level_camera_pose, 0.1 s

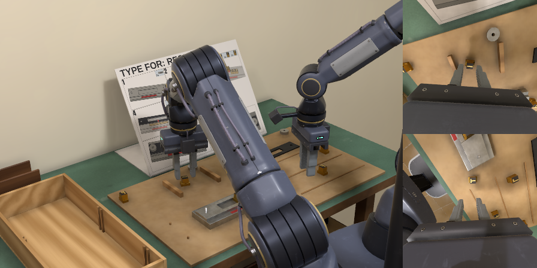R 245 719 1296, 0 100 0, -25 0 97, 29. L -56 757 1348, 0 100 0, 95 0 30, 29. Base. Camera 803, -1 43 90, 100 2 0
R561680574500600500475500597029 L486689587500600500595500530029 B500500500

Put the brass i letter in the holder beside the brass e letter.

R553682574500600500475500597029 L486692587500600500595500530029
